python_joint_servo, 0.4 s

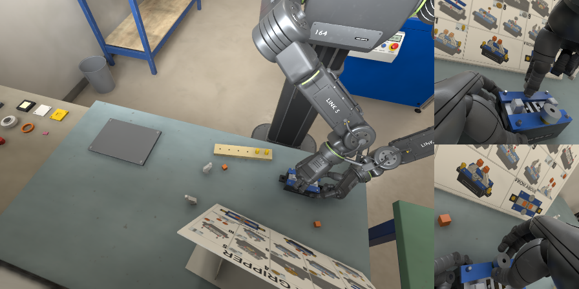R joints 97 -2 -128 83 71 -76 134, 537 -3 64, 0 0 -100, 75 -66 0, 20, tips 12 22 105, 20 55 105, 5 54 105, -8 36 47, -18 35 42. L joints 51 44 -90 97 -17 -10 148, 511 34 30, 0 -85 -53, -100 0 0, 35, tips 13 -7 104, 13 -73 106, 5 -37 52, -8 -36 47, -18 -36 43. Torso joints 782. Base. Camera 855 -162 677, -52 -17 -84, -30 95 -1
right.servo_j([1.687, -0.034, -2.232, 1.446, 1.238, -1.331, 2.333])
right.gripper.move(0.020)
right.move_thumb(0.012, 0.022, 0.105)
right.move_index(0.020, 0.055, 0.105)
right.move_middle(0.005, 0.054, 0.105)
right.move_ring(-0.008, 0.036, 0.047)
right.move_little(-0.018, 0.035, 0.042)
left.servo_j([0.890, 0.769, -1.573, 1.688, -0.303, -0.179, 2.585])
left.gripper.move(0.035)
left.move_thumb(0.013, -0.007, 0.104)
left.move_index(0.013, -0.073, 0.106)
left.move_middle(0.005, -0.037, 0.052)
left.move_ring(-0.008, -0.036, 0.047)
left.move_little(-0.018, -0.036, 0.043)
torso.move(0.782)
base.move(0.000, 0.000, 0.000)

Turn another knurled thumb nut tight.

right.servo_j([1.665, 0.285, -2.182, 1.711, 0.781, -0.850, 1.628])
right.gripper.move(0.024)
right.move_thumb(0.012, 0.020, 0.104)
right.move_index(0.020, 0.057, 0.105)
right.move_middle(0.005, 0.058, 0.105)
right.move_ring(-0.009, 0.036, 0.047)
right.move_little(-0.018, 0.035, 0.043)
left.servo_j([0.886, 0.771, -1.570, 1.687, -0.305, -0.175, 2.586])
left.gripper.move(0.020)
left.move_thumb(0.014, -0.025, 0.102)
left.move_index(0.014, -0.053, 0.104)
left.move_little(-0.018, -0.035, 0.043)
torso.move(0.783)
